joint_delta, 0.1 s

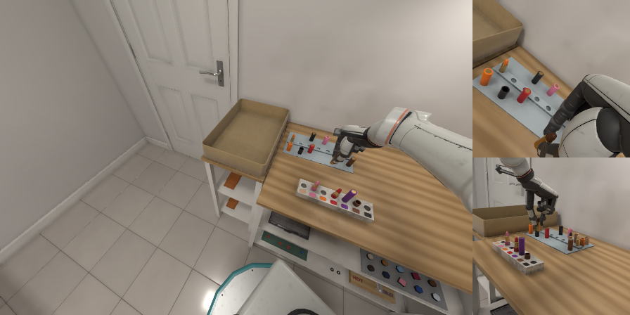R joints -21 1 109 -2 36 -20, 591 242 121, 2 1 -100, 89 45 2, 1, tips 21 50 176, 23 81 178, 9 64 89, -15 60 80, -31 59 73. Torso joints 347. Base. Camera -5 213 611, 46 47 -75, 72 -70 0

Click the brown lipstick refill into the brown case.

R551442556545519411499t502516494i503483494m500500500r500501500l501500500 B500500500
